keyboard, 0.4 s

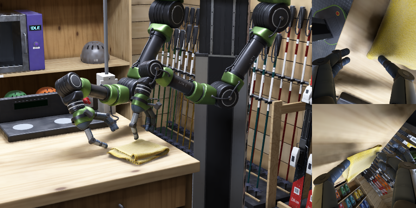R -171 608 1800, 75 65 12, 34 -54 77, 66, tips 0 -42 145, 12 41 146, -12 41 146. L -47 617 1876, 6 100 7, -58 9 -81, 66, tips 0 43 146, 12 -41 147, -12 -41 147. Camera 1561, 0 26 97, 100 0 0

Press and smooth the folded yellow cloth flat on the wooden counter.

R> d11 f9 w2 L> d45 f3 s50 i3 j2 x1
